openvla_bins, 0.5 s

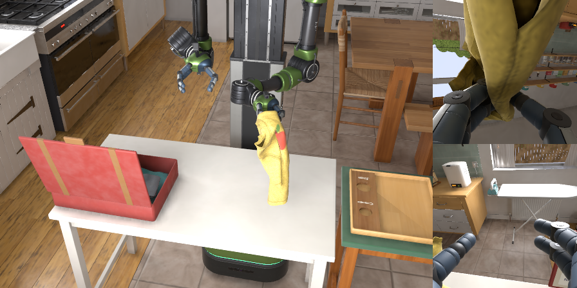R -65 -186 1515, -5 81 -59, -100 -4 3, 71, tips 0 -45 145, 12 43 146, -12 43 146. L 187 -79 1522, 12 52 -84, 99 -8 9, 0, tips 0 7 146, 12 -6 147, -12 -6 147. Base. Camera 1232, -1 -83 -56

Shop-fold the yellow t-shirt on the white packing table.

140 156 159 116 99 103 143 128 128 128 128 128 128 128 128 128 128 128 128 128 128 128 0 128 128 128 128 128 128 128 128 128 128 128 128
